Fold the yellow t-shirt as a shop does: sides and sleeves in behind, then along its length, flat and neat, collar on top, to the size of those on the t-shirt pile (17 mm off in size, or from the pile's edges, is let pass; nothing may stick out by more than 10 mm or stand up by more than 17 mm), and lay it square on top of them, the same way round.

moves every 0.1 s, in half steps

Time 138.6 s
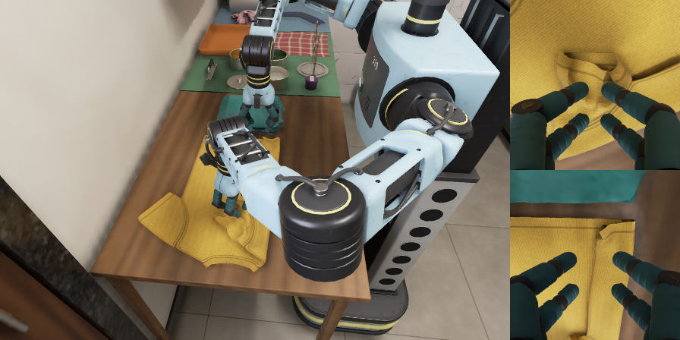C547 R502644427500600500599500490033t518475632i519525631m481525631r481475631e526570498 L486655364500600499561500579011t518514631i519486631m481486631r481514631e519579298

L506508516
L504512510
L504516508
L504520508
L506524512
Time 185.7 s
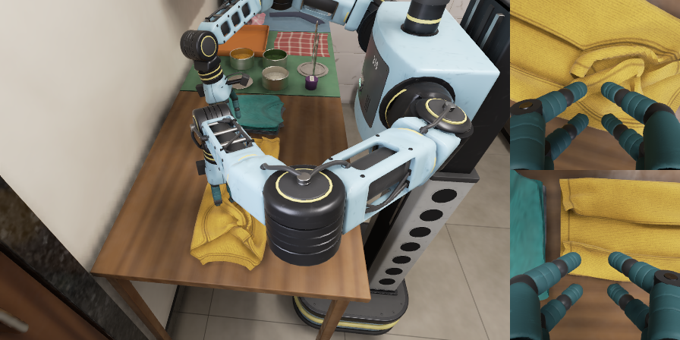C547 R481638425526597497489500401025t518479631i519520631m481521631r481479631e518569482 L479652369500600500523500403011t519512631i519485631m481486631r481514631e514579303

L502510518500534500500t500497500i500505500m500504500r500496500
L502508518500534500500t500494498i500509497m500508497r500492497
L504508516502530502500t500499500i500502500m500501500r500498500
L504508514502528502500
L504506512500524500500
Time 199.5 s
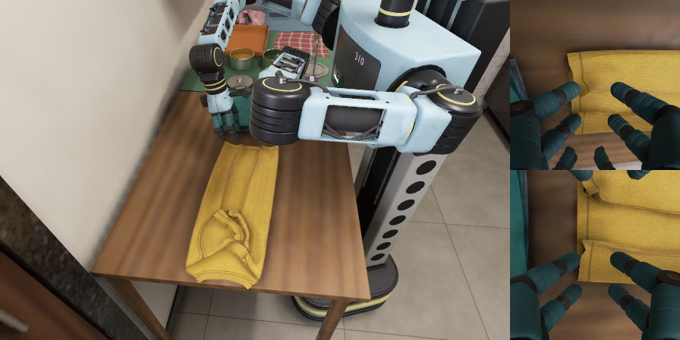C547 R480650428520597487490488401028t518478631i519522631m481522631r481478631e495572503 L509650422474596490491487401028t519522631i519478631m481478631r481521631e510579354

R508506510 L508510526502500502500
L504504514
R504500502500502500500
hold
L502500498
hold
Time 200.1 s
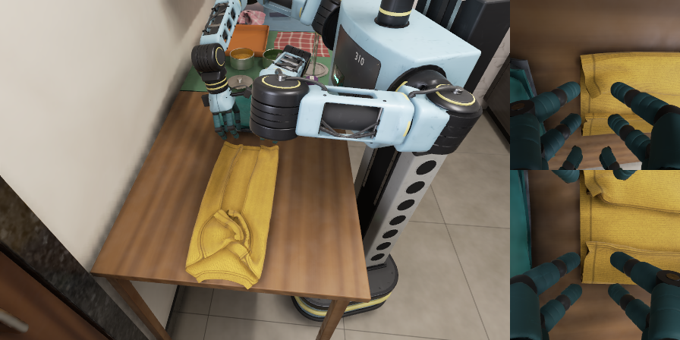C547 R481651429520597486488488401028t518478631i519522631m481522631r481478631e496573505 L509651425473596491491488401028t519522631i519478631m481478631r481521631e510580357

hold
hold
L502498496
R502500496
hold
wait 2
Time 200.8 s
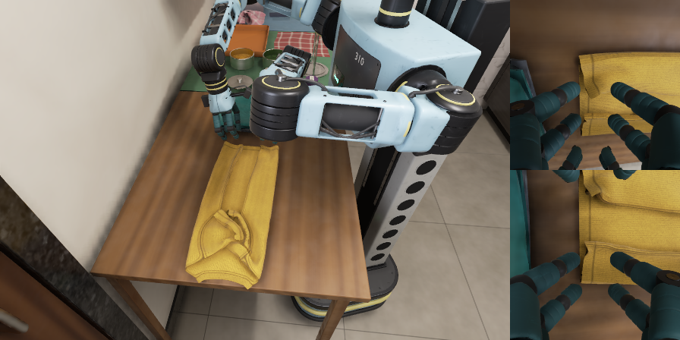C547 R481651429520597486488488401028t518478631i519522631m481522631r481478631e495573504 L509651425473596491491488401028t519522631i519478631m481478631r481521631e510580357

hold
R504508500 L502508498
R504516500e496500496 L502518498
R502528500 L502530500
R502534500 L500534500
R502538502 L500538500
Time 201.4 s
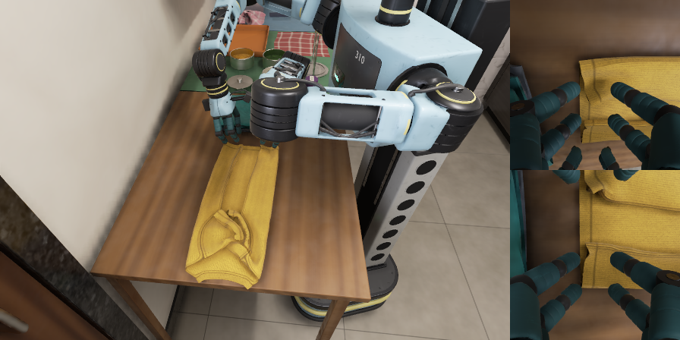C547 R481655429520597486488488401028t518478631i519522631m481522631r481478631e495574503 L509655425473596490491488401028t519522631i519478631m481478631r481521631e510582358

R502538502 L500538502
R502534502 L502534502
R502528500 L502528500
L502518498
R502508498
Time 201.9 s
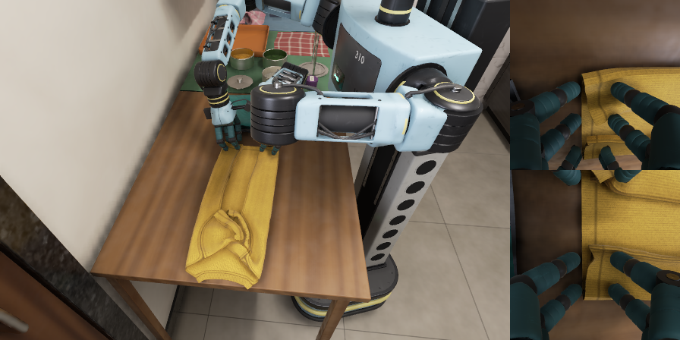C547 R481662429520597486488488401028t518478631i519522631m481522631r481478631e494577503 L509662425473596491491488401028t519522631i519478631m481478631r481521631e510585359

L502502498
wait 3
L502500498
R502502500 L502502498
R502504500
L502504500
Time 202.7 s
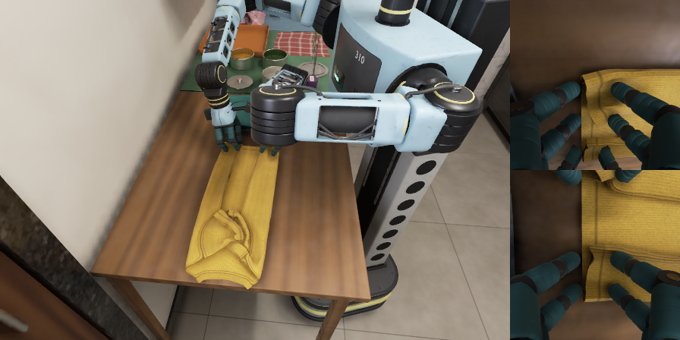C547 R481663429520597486488488401028t518478631i519522631m481522631r481478631e493577502 L509663425473596491491488401028t519522631i519478631m481478631r481521631e510585359

R504504498 L502504500
R504504498
R504506498 L502504498
hold
R502504498 Li500498501
Rr500499501
Li500497501
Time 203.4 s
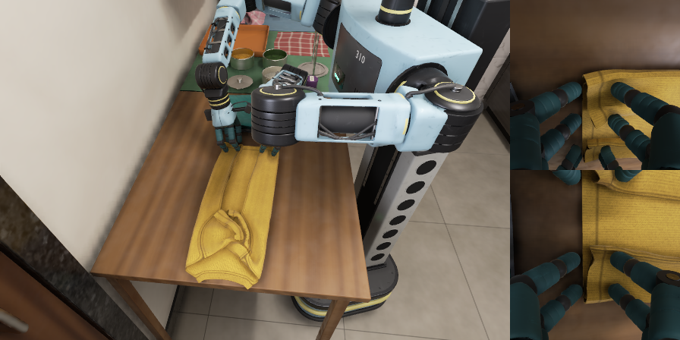C547 R481663429519597486488488401028t518478631i519522631m481522631r481479630e493577502 L509663425473596491491488401027t519523631i519479630m481478631r481521631e510586359

Lt500499500i500498501m500501500
R502502496t500506499i500491498m500491498r500508499 L502502496t500491497i500512496m500515495r500487496
R502504494t500513496i500481493m500480493r500518494 L502502494t500482493i500526489m500529487r500473488
R502502492t500520492i500470486m500470486r500530486 L500502492t500474487i500538478m500539477r500462478
R502500492t500521490i500470484m500470483r500531483 L500500492t500480491i500529483m500529483r500471483
R502498492t500517491i500476486m500474484r500526484 L502500492t500489496i500515493m500518491r500482491
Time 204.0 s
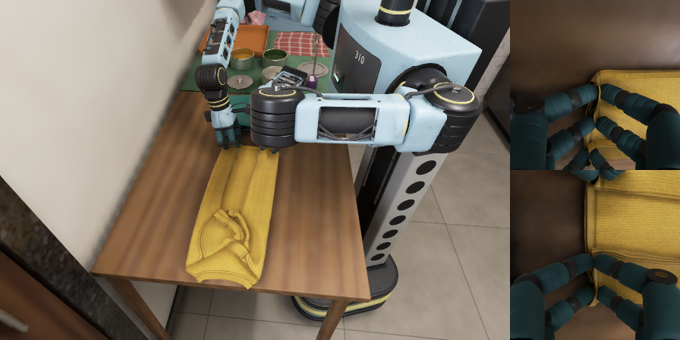C547 R481664428520597486488488401000t518491627i519506625m481508627r481492627e493578501 L508664424473596491491488401000t519510627i519495625m481493626r481508626e510586359

R502500492t500518491i500475485m500472483r500528483 L502502492t500495500i500506499m500509497r500490497
R502502492i500475484m500472482r500528482 L502502492i500507498
R500502492t500519490i500475483m500471481r500529481 L500502492t500494499i500508497m500510496r500489496
R500504492t500520489i500474482m500471480r500530480 L500502492t500493498i500510496m500512495r500488495
L500502492t500492497i500512495m500514494r500486494
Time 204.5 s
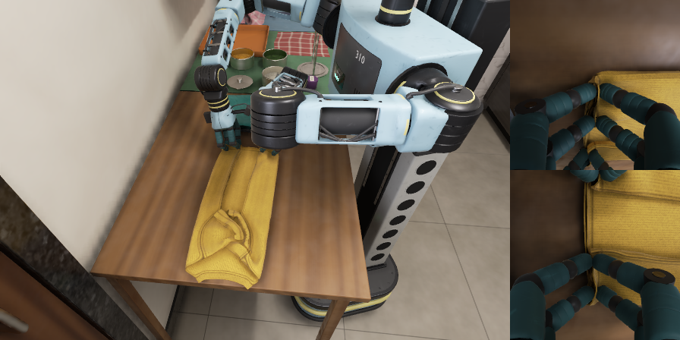C547 R481664427520597486488488401000t518491628i519505626m481507627r481492627e492578500 L508664423473596491491488401000t518510628i519493627m481492628r481508628e510586357

R502502494 Lt500489495i500516492m500518491r500482491
R502502494 Lt500486493i500520489m500522487r500478487
Rm500470480 L502504496t500483492i500524486m500526484r500474484
Lt500481490i500527483m500529481r500471481
R502504498 Lt500479488i500529480m500532478r500468478
Li500529479r500468477
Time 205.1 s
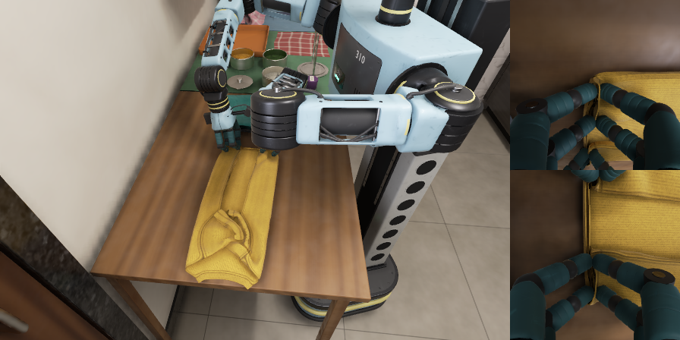C547 R481664426519597486488488401000t518491628i519505626m481507628r481492628e492578500 L508664422473596491491488401000t518510629i519494627m481494628r481508628e510586357

hold
L500502498m500531477
hold
hold
L502504498
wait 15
R502492498 L502492498
R502482500 L502482498
R502470500 L500470500
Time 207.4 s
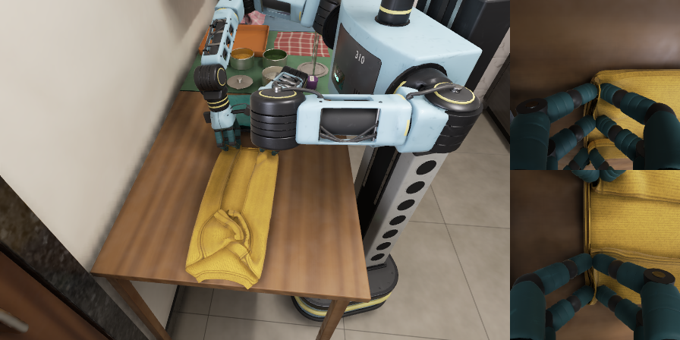C547 R480662426519597486488488402000t518491628i519505626m481507628r481492628e492578500 L508662422473596491491488401000t518510629i519494627m481494628r481508628e510585356

R502460502m500470479 L502462500t500483491i500523486m500525484r500474484
R502454502 L504454500t500489495i500516492m500517491r500482491
R502450502 L502450502t500492497i500511495m500512494r500487494
R502448502 L502450502
R502450502 L502450502t500489495i500515492m500517491r500482491
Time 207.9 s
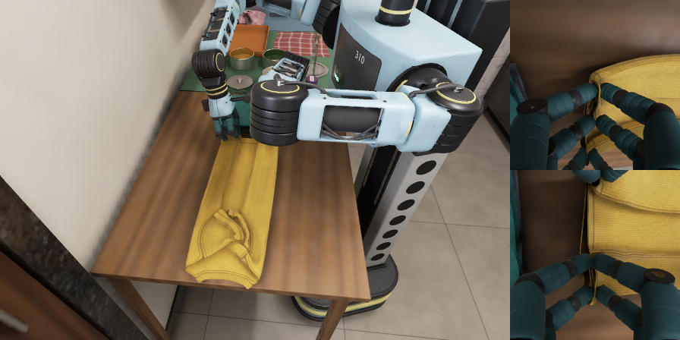C547 R480652427519597485488488402000t518491628i519505626m481507628r481492628e494574503 L508652423473596491491488401000t518510629i519494628m481493629r481508629e510581355

R502450500 L502452500t500491497i500512495m500513494r500486494
R502454502e508480506 L502454500t500490496i500514494m500515492r500484492
R502460502e506480502 L502460500t500491496i500512494m500514493r500486493
R502468500 L502468500t500490496r500485493
R502480500 L502480500
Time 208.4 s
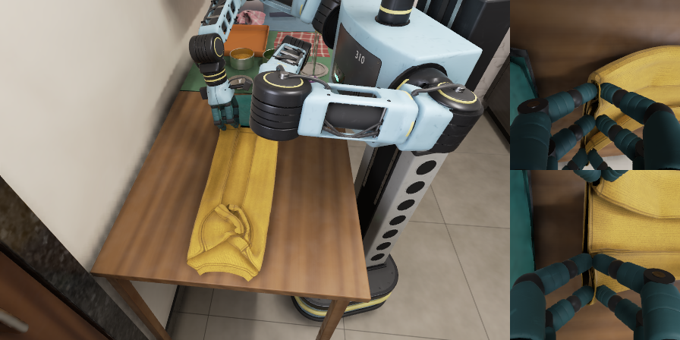C547 R480643428519597485488488402000t518491628i519505626m481507628r481492628e496570505 L508643423473596491491488401000t518510629i519494628m481493629r481508629e510577354

L502490500
Li500513494
R502498498 Lm500515493
hold
L502500498500500502500
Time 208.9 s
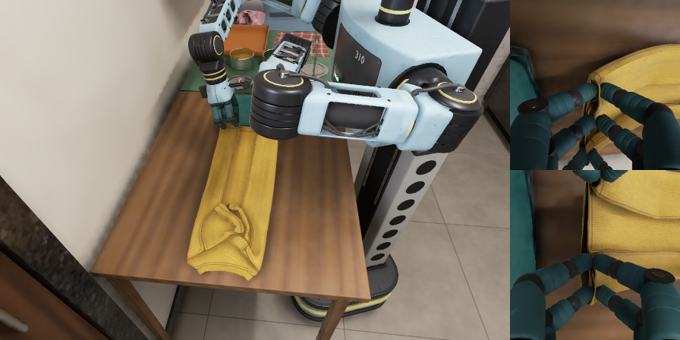C547 R480643428520597486488488401000t518491628i519505626m481507628r481492628e496570505 L508643423473596491491488401000t518510630i519494628m481493629r481508629e510576354

hold
hold
hold
hold
hold
hold
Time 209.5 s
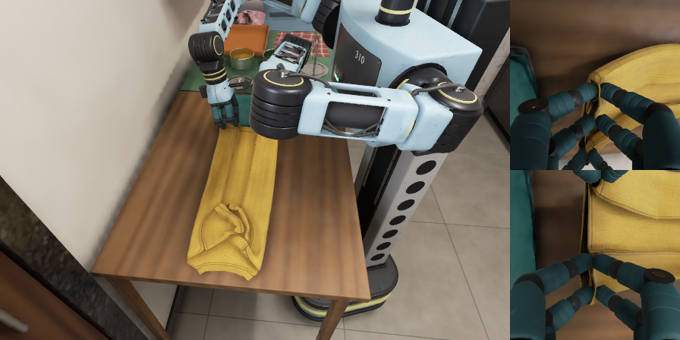C547 R480643428520597486488488401000t518491628i519505626m481507628r481492628e496570505 L508643423473596491491488401000t518510630i519494628m481493629r481508629e510576354

hold
hold
hold
hold
hold
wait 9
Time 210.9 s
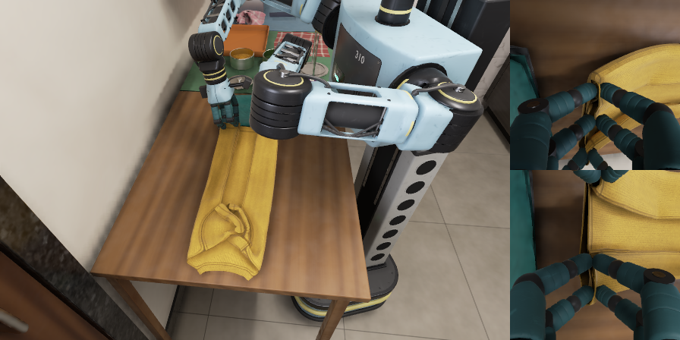C547 R480643428520597486488488401000t518491628i519505626m481507628r481492628e496570505 L508643423473596491491488401000t518510630i519494628m481493629r481508629e510576354

hold
hold
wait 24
R502492500 L504494502
R502486504 L504486504
R502474508 L502474508
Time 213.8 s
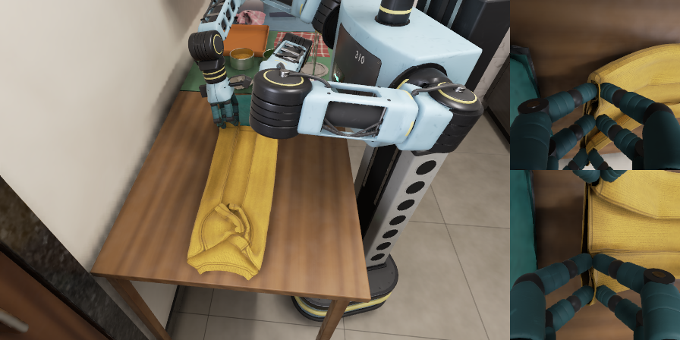C547 R480642428520597486488488401000t518491628i519505626m481507628r481491628e496570505 L508642424473596491491488401000t518510630i519494628m481493629r481508629e510576355

R502466514502498500500 L502464512
R502456518 L502456518502500500500
R502448520504500500500 L502448520
R502442522504500500500 L502444522504500500500
R502440524 L502440524504500500500
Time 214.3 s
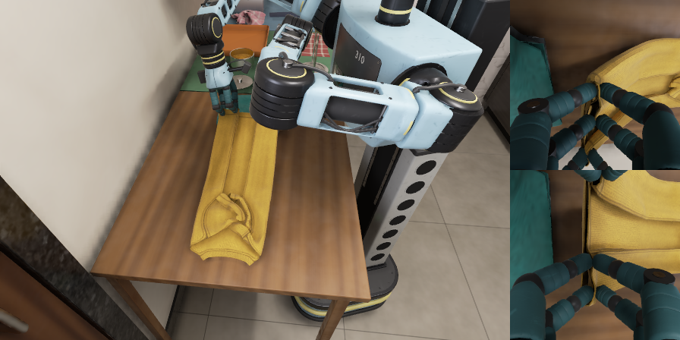C547 R480632432519597487488489401000t518491628i519505626m481507628r481491628e499567509 L508632428473596492491489401000t518510630i519494628m481493629r481508629e511573357

R502440524506498500500r500531479e516478510 L502440524506502500500
R502442524 L502442524506502500500e506476512
R502448522508500498500 L500448522506502500500t500488495i500515492m500517491r500482491
R502452520508500498500 L502454520506500500500t500490495i500513493m500515492r500484492
R500460518 L502460518506500500500
